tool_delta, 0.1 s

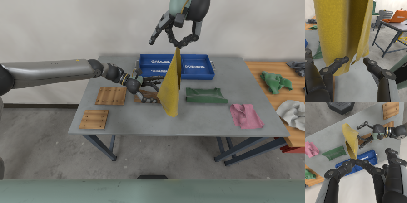R 79 222 382, -7 98 17, -95 -12 30, 0, tips 0 -9 144, 23 78 145, 0 4 144, -23 78 145. L 16 481 376, 88 34 -32, -34 -1 -94, 36, tips 0 28 145, 23 -103 129, 0 -26 147, -23 -102 129. Base. Head 0 54. Camera 670, 0 81 58, 100 0 0

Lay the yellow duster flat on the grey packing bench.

R500500500t500513494i500501500m500485492r500500500 L500500502500500500491t500494499i500502502m500508498r500501501 B500500500 E499500
